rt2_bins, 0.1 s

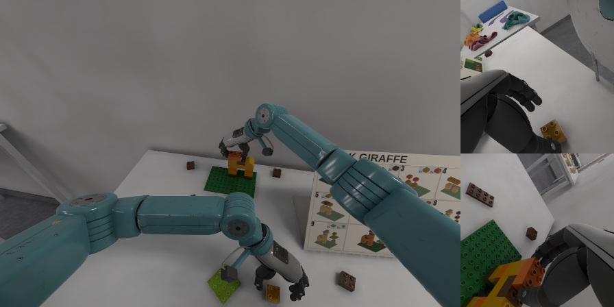R 647 3 122, 26 -4 -96, 14 99 0, 42, tips 14 18 124, 21 75 125, 4 75 125. L 259 -100 61, -24 4 -97, 15 99 0, 59, tips 15 -9 124, 21 -84 126, 4 -84 126. Base. Head 2 42. Camera 149 3 573, 74 3 -67, 4 -100 0

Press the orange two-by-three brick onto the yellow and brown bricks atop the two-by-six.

0 129 128 129 128 128 128 144 128 126 128 128 129 127 128 130 128 128 127 121 128 128 128 158 128 127 128 128 129 128 128 130 128 128 128 128 128 128
